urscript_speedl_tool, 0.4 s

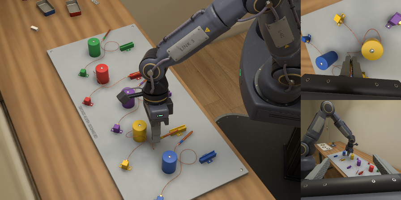R 167 669 1244, -27 7 -96, -95 -19 25, 110. L 28 948 703, 3 95 -30, -20 30 93, 5. Camera 993, 1 75 66, 100 -1 0

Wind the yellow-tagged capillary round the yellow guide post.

speedl(in_tool([0.000, -0.001, 0.000, 0.00, 0.00, 0.00]), a=5) # right
rq_move(0) # right
speedl(in_tool([-0.051, 0.049, 0.007, -0.75, 0.25, -0.33]), a=5) # left
rq_move(255) # left
